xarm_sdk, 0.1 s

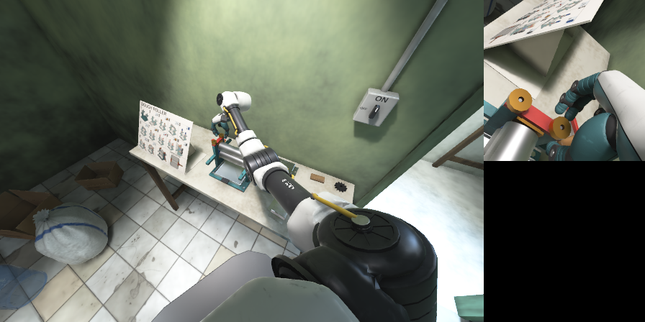R 664 -331 205, 0 0 -100, 88 47 0, 33, tips 15 23 124, 24 71 125, 7 71 125, -10 40 66, -21 39 59. Base. Head -34 47. Camera 60 -49 720, 56 -38 -73, -56 -83 0
arm.set_servo_cartesian([663.7, -331.0, 205.2, -180.0, 0.3, 118.0])
arm.set_gripper_position(296)
arm.move_thumb(15.4, 22.6, 124.1)
arm.move_index(23.9, 70.9, 125.0)
arm.move_middle(6.6, 71.0, 125.1)
arm.move_ring(-9.9, 40.3, 65.9)
arm.move_little(-21.1, 38.7, 59.3)
base.move(0.0, 0.0, 0.0)
head.move(-34.0, 47.0)

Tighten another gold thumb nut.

arm.set_servo_cartesian([664.0, -331.2, 205.4, -180.0, 0.3, 117.9])
arm.set_gripper_position(283)
arm.move_thumb(15.4, 24.6, 124.2)
arm.move_index(23.9, 68.9, 125.0)
arm.move_middle(6.6, 68.4, 125.1)
arm.move_ring(-10.1, 40.7, 66.3)
arm.move_little(-21.0, 38.9, 58.6)
base.move(0.0, -0.1, 0.0)
head.move(-33.9, 46.9)
